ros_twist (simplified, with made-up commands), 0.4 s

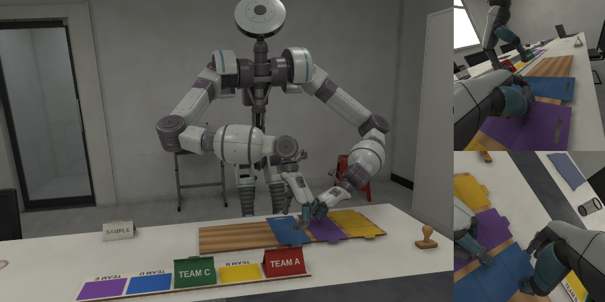R 603 -60 94, -29 -21 -93, 89 30 -34, 58, tips 21 19 153, 30 97 155, 6 97 155. L 507 69 15, -13 -39 -91, -59 77 -25, 0, tips 44 -96 117, 40 -136 149, 7 -50 81. Base. Camera 1549 -427 564, -97 15 -21, 16 99 -6

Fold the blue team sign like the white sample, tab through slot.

right_twist: {linear: {x: 0.056, y: 0.049, z: -0.090}, angular: {x: 0.07, y: -0.16, z: 0.24}}
right_gripper: {position: 0.058}
right_thumb: {thumb_x: 0.000, thumb_y: 0.000, thumb_z: 0.000}
right_index: {index_x: 0.000, index_y: 0.000, index_z: 0.000}
right_middle: {middle_x: 0.000, middle_y: 0.000, middle_z: 0.000}
left_twist: {linear: {x: 0.003, y: -0.008, z: -0.037}, angular: {x: 0.00, y: 0.02, z: -0.05}}
left_gripper: {position: 0.000}
left_thumb: {thumb_x: 0.000, thumb_y: 0.000, thumb_z: 0.000}
left_index: {index_x: 0.000, index_y: 0.000, index_z: 0.000}
left_middle: {middle_x: 0.000, middle_y: 0.000, middle_z: 0.000}
cmd_vel: {linear: {x: 0.000, y: 0.000}, angular: {z: 0.000}}
